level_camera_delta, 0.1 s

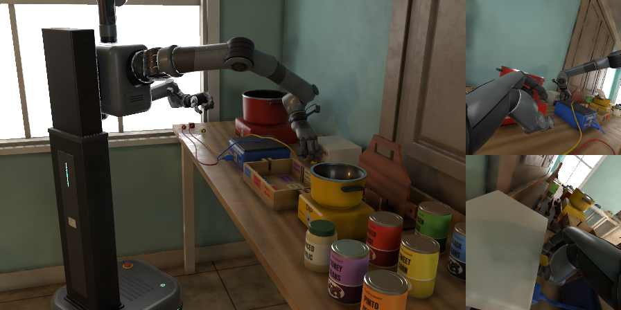R 289 528 1622, 13 99 -5, 15 -7 -99, 17, tips 12 32 122, 25 65 125, 6 66 125, -14 43 57. L -113 432 1998, 33 36 -87, -86 49 -12, 24, tips 17 -19 123, 26 -74 125, 6 -44 75, -13 -40 66. Base. Camera 574, 0 31 95, 100 -1 0

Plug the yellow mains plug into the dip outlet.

R512504504502502493485t512545474i498472488m500476487r500499499 L505502500500500501501t500501500i500501500m500500500r500500500 B500500500
